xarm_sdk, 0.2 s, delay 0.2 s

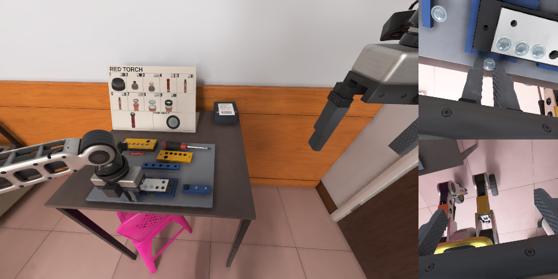R 301 -205 313, 0 0 -100, 0 -100 0, 110. L 338 254 31, 0 0 -100, 0 -100 0, 13. Base. Camera 124 5 461, 75 5 -66, 6 -100 0
right.set_servo_cartesian([300.6, -205.4, 313.5, -180.0, 0.0, 0.0])
right.set_gripper_position(850)
left.set_servo_cartesian([338.5, 253.5, 30.9, 180.0, 0.0, 0.1])
left.set_gripper_position(104)
base.move(0.0, 0.0, 0.0)

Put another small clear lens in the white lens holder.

left.set_servo_cartesian([338.4, 253.6, 64.9, 180.0, -0.1, 0.6])
left.set_gripper_position(66)
base.move(-0.3, 0.0, 0.0)
